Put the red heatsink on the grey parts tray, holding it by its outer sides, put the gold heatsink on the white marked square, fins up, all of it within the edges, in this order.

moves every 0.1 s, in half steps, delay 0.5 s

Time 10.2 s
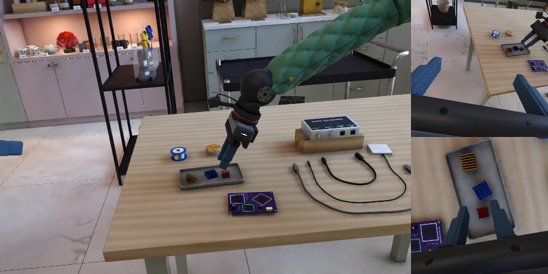C524 R503606446455589498495500600043e644505459 L418550370523546586596502472110e442605234

R488500496e470514501
hold
hold
hold
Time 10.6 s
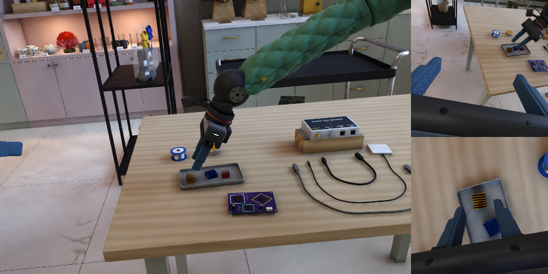C524 R487606445453588497495500600043e629504457 L417550370524546586596502472110e442605234

hold
R502498499
R503498501
hold
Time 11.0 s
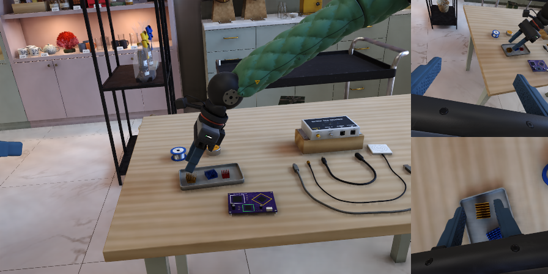C524 R485606444452588497495500600043e627504457 L417550370523546586596502473110e442605234

hold
R503496501
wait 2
R504512498500508500500
R506526498500514500500
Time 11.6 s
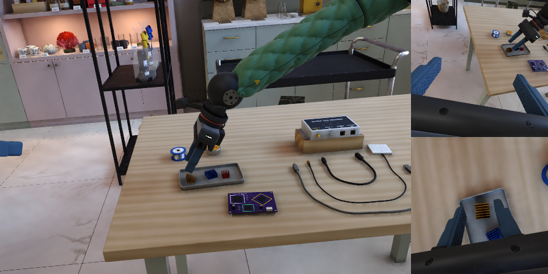C524 R485607444452588497495500600043e627504457 L417550370524546586596502472110e442605234

R504532498501512502500
R504532500501508502500
R504526498500504500500
R502516499
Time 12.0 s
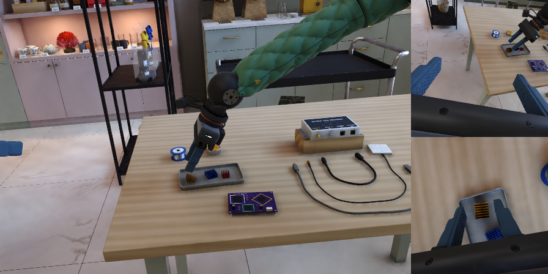C524 R486608445452588498497500600043e627504457 L417550370524546586596502472110e442605234

R502506499
hold
hold
R502498499500500500460
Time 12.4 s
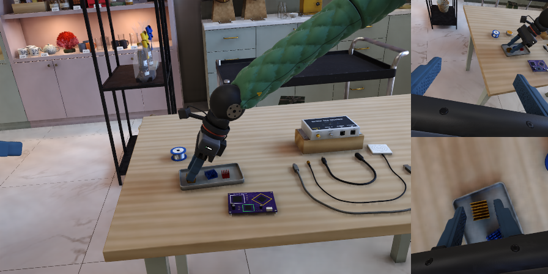C524 R486615445451587502503500600043e623502455 L417550370524546586596502472110e442605234

R502498499500500500460
R502498499500500500460
R502496499500500500475
hold
hold
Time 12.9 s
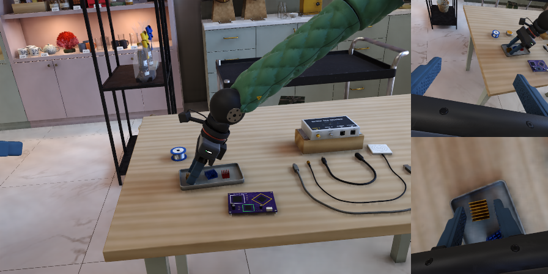C524 R486616445452588502503500600043e622502455 L417550370524546586596502472110e442605234

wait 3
R504486498
R506472498
R511454491e512498502
R524446479e522492500
R548460459e540502507
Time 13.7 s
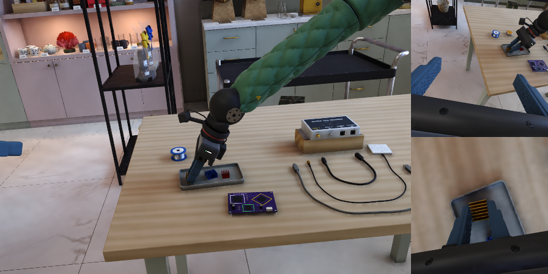C524 R486616445452588502503500600025e622502455 L417550370524546586596502472110e442605234

R571478440e552514515
R582494431e550508510
R583500429500498500500e541496500
R575508434e530496499
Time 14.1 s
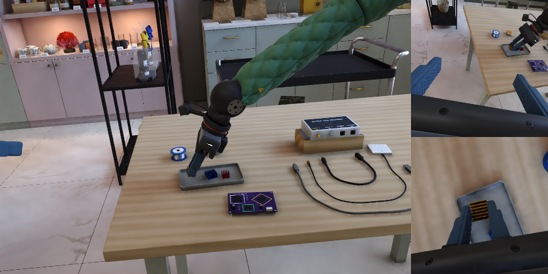C524 R488608443452588502503500600025e627499454 L417550370524546586596502472110e442605234

R561512444
R544512460
R529510475
R516504487
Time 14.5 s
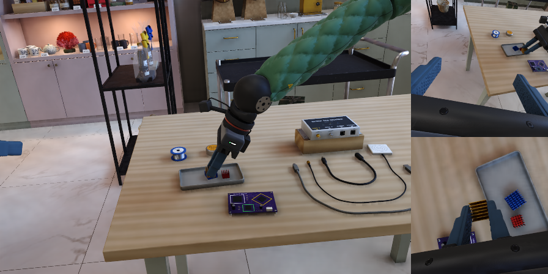C524 R504605429451587502503500600025e640498455 L418550370524546586596502472110e442605234

hold
hold
hold
hold
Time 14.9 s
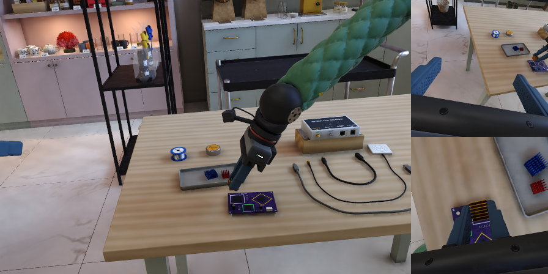C524 R514608420452587502503500600025e645497455 L417550370524546586596502472110e442605234

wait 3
R499506498
R499514498
R502520499
R502522499
R502518499
R502510499
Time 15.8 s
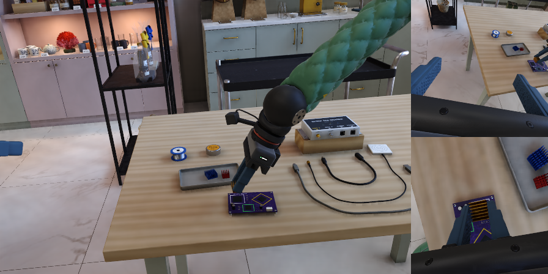C524 R514608420452588501503500600025e645497455 L417550370524546586596502472110e442605234

hold
R504500498
hold
R502498499
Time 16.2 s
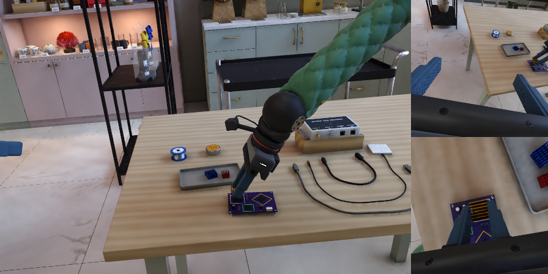C524 R514613420452588501503500600025e643499456 L417550370524546586596502472110e442605234

R502496499500500500514
hold
R502498499
hold
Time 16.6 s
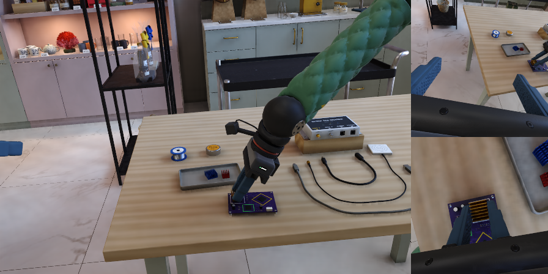C524 R514614420452588501503500600025e642500456 L417550370524546586596502472110e442605234

hold
hold
R502486499
R502472499
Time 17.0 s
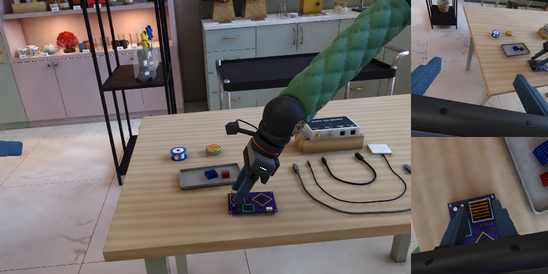C524 R514614420452588501503500600039e642500456 L417550370524546586596502472110e442605234

R504454498
R510438498500500500531
R523422497
R538414497e562492492
R545420499
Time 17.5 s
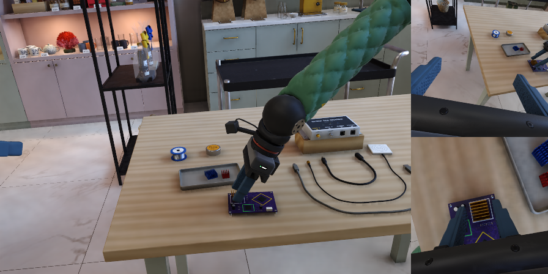C524 R514612420452588501503500600039e644498455 L417550370524546586596502472110e442605234

R543432499
R530452499
R519470499
R508484499
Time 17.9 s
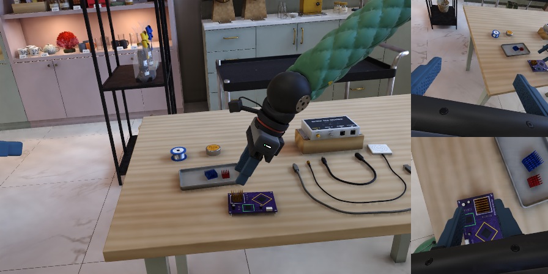C524 R518597419452587501503500600066e655494452 L417550370524546586596502472110e442605234

L501498497
R502496499
hold
hold
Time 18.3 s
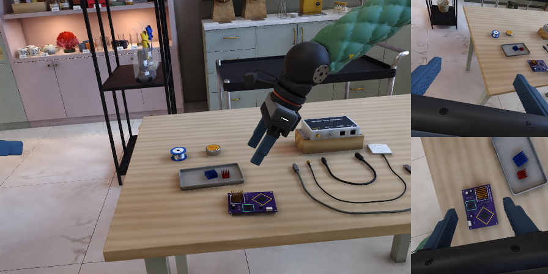C524 R525586419452587501503500600070e666494451 L418550370524546586596502472110e442605234

L502496499
hold
hold
hold
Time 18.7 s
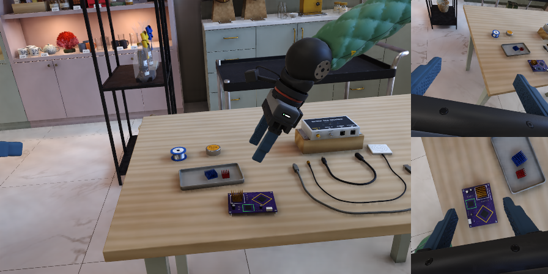C524 R525586420452588501503500600070e667494451 L417550370524546586596502472110e442605234

hold
hold
hold
hold
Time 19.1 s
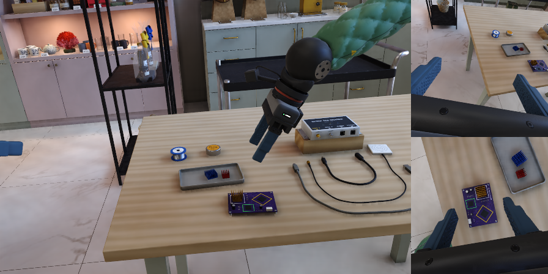C524 R525586420452588501503500600070e667494451 L417550370524546586596502472110e442605234

hold
hold
hold
hold
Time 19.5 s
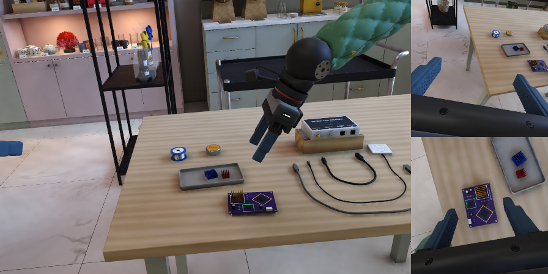C524 R525586419452588501503500600070e667494451 L417550370524546586596502472110e442605234

done
